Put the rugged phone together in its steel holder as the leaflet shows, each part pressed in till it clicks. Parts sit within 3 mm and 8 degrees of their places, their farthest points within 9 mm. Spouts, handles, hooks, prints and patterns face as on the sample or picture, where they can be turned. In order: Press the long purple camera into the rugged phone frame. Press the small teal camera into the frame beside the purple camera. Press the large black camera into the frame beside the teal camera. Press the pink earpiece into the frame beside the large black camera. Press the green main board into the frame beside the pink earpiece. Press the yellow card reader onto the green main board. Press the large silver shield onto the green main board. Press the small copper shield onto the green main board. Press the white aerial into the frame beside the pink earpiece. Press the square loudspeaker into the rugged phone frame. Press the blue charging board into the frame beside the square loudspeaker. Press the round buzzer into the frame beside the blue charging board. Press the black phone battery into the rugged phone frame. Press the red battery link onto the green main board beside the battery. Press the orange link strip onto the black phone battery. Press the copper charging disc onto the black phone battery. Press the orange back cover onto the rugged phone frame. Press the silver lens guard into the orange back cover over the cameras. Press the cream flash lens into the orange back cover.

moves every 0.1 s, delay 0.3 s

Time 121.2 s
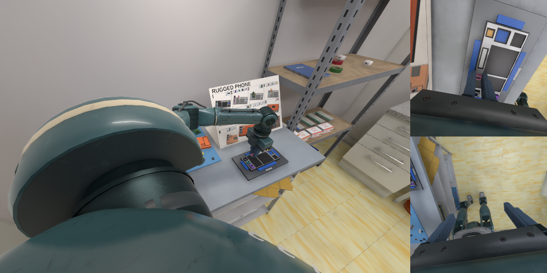C542 R579549242500600500554500416110e604505173 L555631366501600500544500410013e482569352 E558543

L500502500
hold
hold
L500501500500500500540
L500500500500500500540
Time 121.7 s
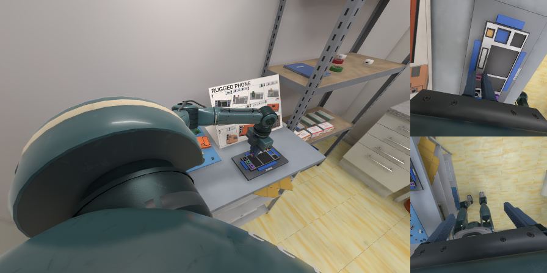C542 R579549242500600500554500416110e603505172 L555631365500600500544500410013e481569352 E558543

L500499501500500500540
L500498501500500500540
L499492500500500500540
L497486500500500500539
L484482499
L468482498500499500500e467485508
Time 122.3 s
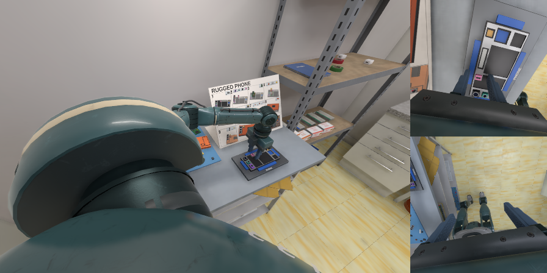C542 R579549242500600500554500416110e603505172 L555630365500600500544500410048e481568352 E558543

L451487500500498500500e451480508
L441493502499497500500
L435499507499497500500
L436500513500496500500
L438500520500496500500
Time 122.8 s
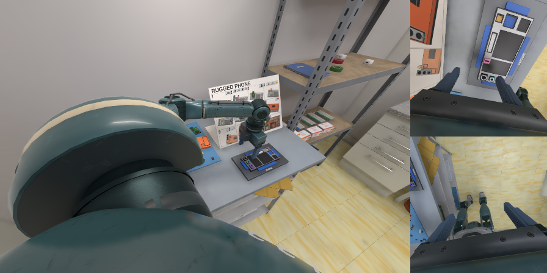C542 R579549242500600500554500416110e603505172 L539622365500600500546500411082e462560355 E558543

L441500527500496500500
L446500535500497500500
L450500542500497500500
L455500548500496500500
L461501552500496501500
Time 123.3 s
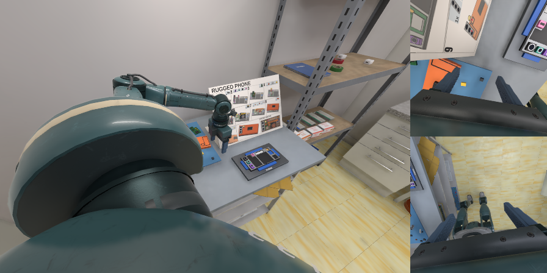C542 R579549242500600500554500416110e603505172 L507622374501600500552500414082e438543351 E558543

L467503554500496501500
L474506552500497500500
L482510545501497500500
L488512535
L494512521
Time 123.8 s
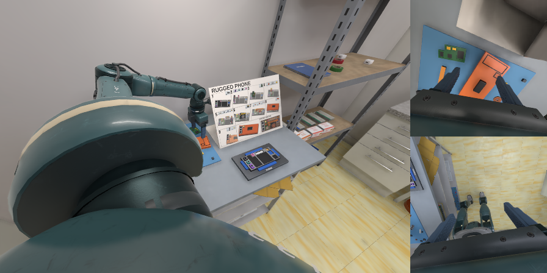C542 R579549242500600500554500416110e603505172 L486623400501600500557499418082e437542351 E558543

L498509511
L499506505
L500503502
hold
L500501500
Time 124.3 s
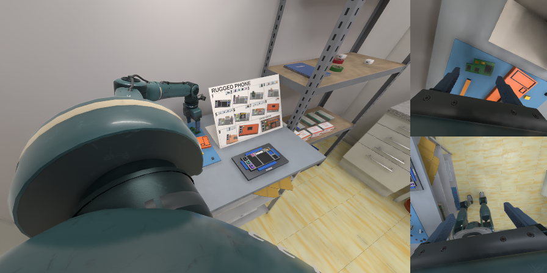C542 R579549242500600500554500416110e603505172 L481628413501600500559500419082e444550352 E558543

hold
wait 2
L502502498
L502505497
L501509497500501500500
L500510499
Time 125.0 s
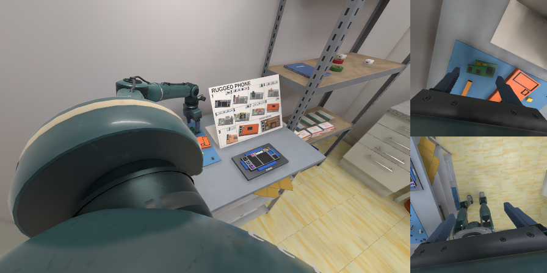C542 R579549242500600500554500416110e603505172 L481629414501600501559500419082e444550352 E558543

L500510500
L500508500
L500506500
L500504500
hold
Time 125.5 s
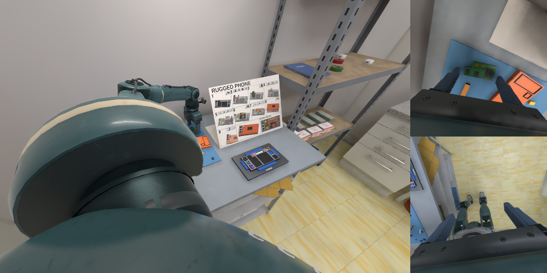C542 R579549242500600500554500416110e603505172 L482633413501600501558500419082e445552352 E558543

hold
hold
L500500500500500500460
L500500500500500500460
L500500500500500500460
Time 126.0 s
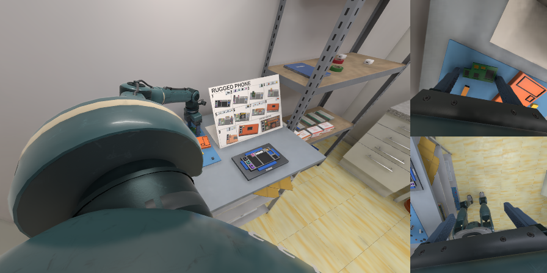C542 R579549242500600500554500416110e603505172 L482634413501600501558500419082e445553352 E558543

L500500500500500500460
L500500500500500500490
L500500500500500500490
L500496500500500500490
L500489500
L502480493
L505473480
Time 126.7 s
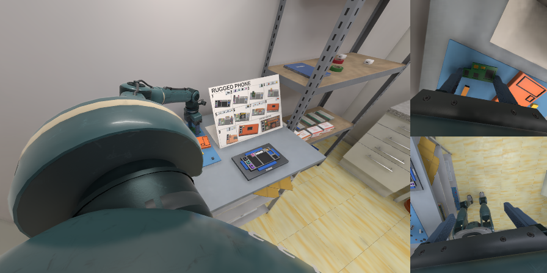C542 R579549242500600500554500416110e603505172 L482634413501600501558500419069e445552352 E558543

L510473464499501500500
L516479449499502500500
L524488440499503500500
L529496438499503500500
L536500442499503500500
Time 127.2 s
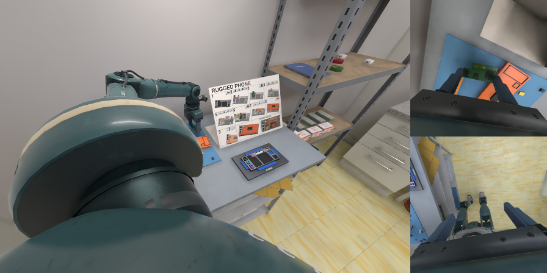C542 R579549242500600500554500416110e603505172 L485623402501600501557500418069e436540350 E558543

L542501445499504500500
L549500451499504499500
L553500458499504499500e527532510
L558500466500503500500
L563500473500503500500
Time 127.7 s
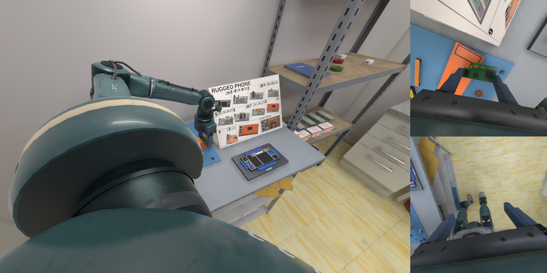C542 R579549242500600500554500416110e603505172 L503621373500600501552500415069e437542350 E558543

L563502479500503500500
L563503486500504499500
L556505491500504500500
L547509495
L533511498
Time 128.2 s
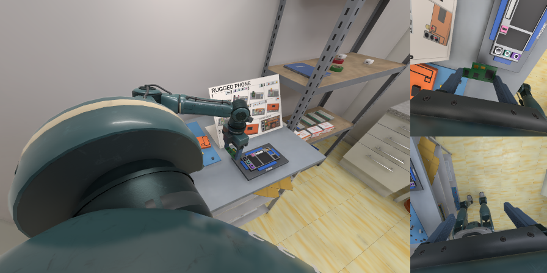C542 R579549242500600500554500416110e603505172 L534621358500600500547500412069e462562354 E558543

L518511500500501499500
L507508501
L502505500
hold
L501501500
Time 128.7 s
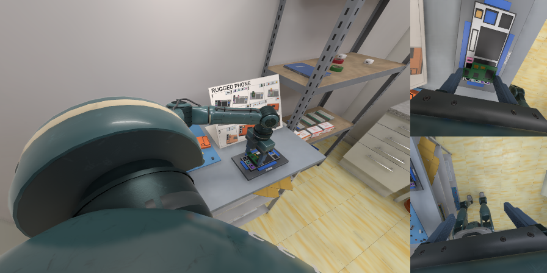C542 R579549242500600500554500416110e603505172 L552626356501600500544499410069e477568352 E558543

hold
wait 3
L499504500501500501500
L499507500
L499508499
L500506500
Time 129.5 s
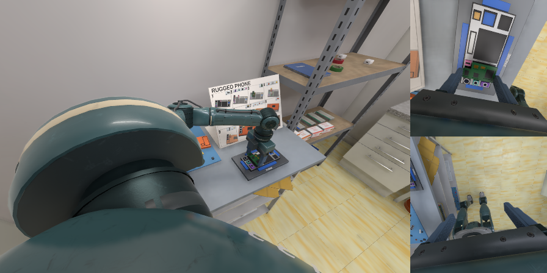C542 R579549242500600500554500416110e603505172 L553627356501600500544499410069e477569352 E558543

L500505500
L500505500
L500507500
L499510500
L499514500
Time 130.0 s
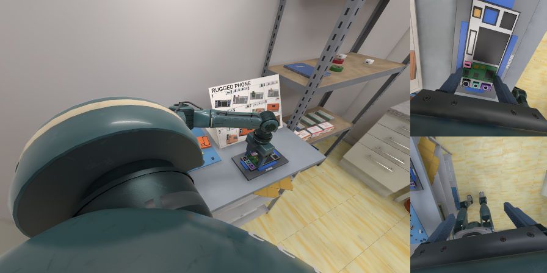C542 R579549242500600500554500416110e603505172 L553630356500600500544500410069e478570351 E558543

L499517500
L499518500
L499516500
L499512500
L499507500
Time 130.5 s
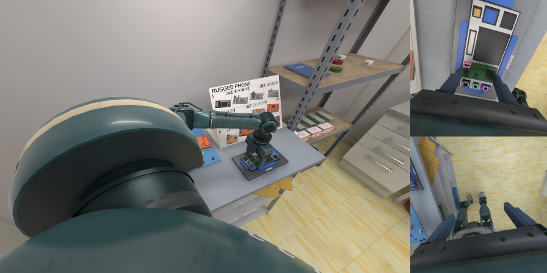C542 R579549242500600500554500416110e604505173 L553631357501600501544500410070e478570352 E558543

L499505500
L499503500
hold
hold
L500502500500500500510
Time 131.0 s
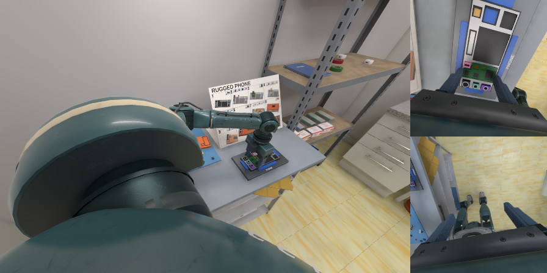C542 R579549242500600500554500416110e603505173 L553630356500600500544500410069e478570351 E558543

L500502500500500500504
L500501500
L500500500e501497501
L500497500e501495502
L500494500
L500494500
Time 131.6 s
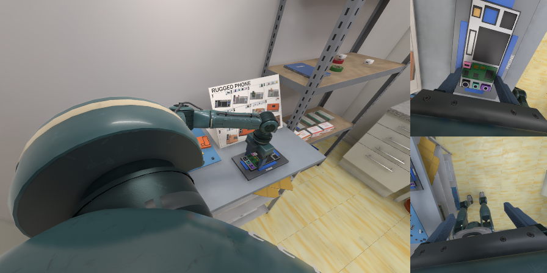C542 R579549242500600500554500416110e603505172 L553631356501600500544500410073e478570351 E558543

hold
hold
hold
L500500500500500500460
L500500500500500500460
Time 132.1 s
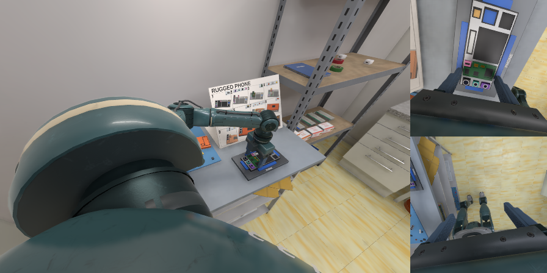C542 R579549242500600500554500416110e603505172 L553629356500600500544500410073e477569352 E558543

L500500500500500500460
L500500500500500500460
L500500500500500500460
L500501500500500500460
L500501500500500500466
hold
